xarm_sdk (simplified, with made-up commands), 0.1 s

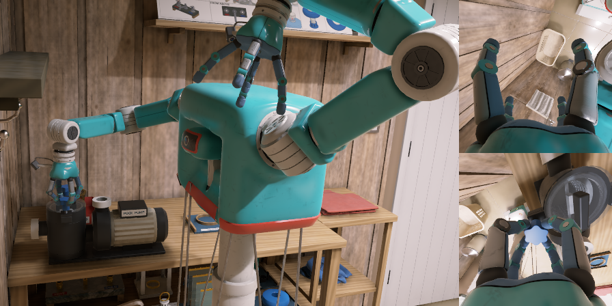R 411 -365 218, -1 0 -100, -93 -36 1, 29, tips 0 -21 122, 22 0 122, 0 22 122, -21 0 122. L 176 329 633, 40 14 -91, -43 -84 -32, 126, tips 0 73 123, 73 0 123, 0 -73 123, -73 0 123. Base. Camera 485 1003 709, -39 -89 -23, -92 39 6
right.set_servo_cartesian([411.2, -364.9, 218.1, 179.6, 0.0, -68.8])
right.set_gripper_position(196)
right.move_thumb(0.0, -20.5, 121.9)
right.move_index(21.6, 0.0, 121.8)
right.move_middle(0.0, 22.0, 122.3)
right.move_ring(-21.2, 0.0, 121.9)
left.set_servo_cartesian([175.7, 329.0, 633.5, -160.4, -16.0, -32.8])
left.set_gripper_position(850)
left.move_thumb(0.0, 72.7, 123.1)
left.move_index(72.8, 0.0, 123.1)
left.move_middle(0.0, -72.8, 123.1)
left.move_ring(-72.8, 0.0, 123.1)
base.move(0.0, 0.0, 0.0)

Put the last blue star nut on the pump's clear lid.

right.set_servo_cartesian([411.7, -365.0, 211.4, 179.8, 0.0, -69.0])
right.set_gripper_position(97)
right.move_thumb(0.0, 2.4, 108.9)
right.move_index(-10.3, 0.0, 101.3)
right.move_middle(0.0, -11.5, 99.8)
right.move_ring(10.3, 0.0, 101.4)
left.set_servo_cartesian([176.2, 329.0, 633.4, -160.4, -16.0, -32.8])
base.move(0.1, 0.0, 0.0)
